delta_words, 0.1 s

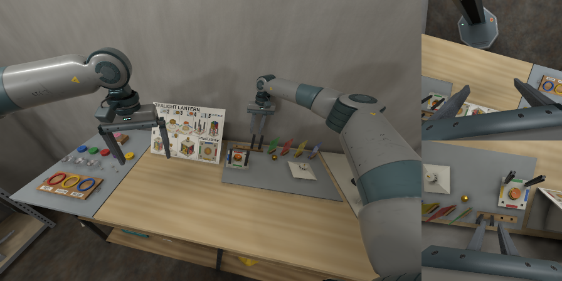R 251 463 672, 1 100 0, -98 1 20, 34. L -208 329 333, 0 100 0, -98 0 -21, 128. Base. Camera 611, 0 62 78, 100 0 0

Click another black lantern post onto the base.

R left 1 down 20 away 1 L right 0 tipaway 0 B500500500
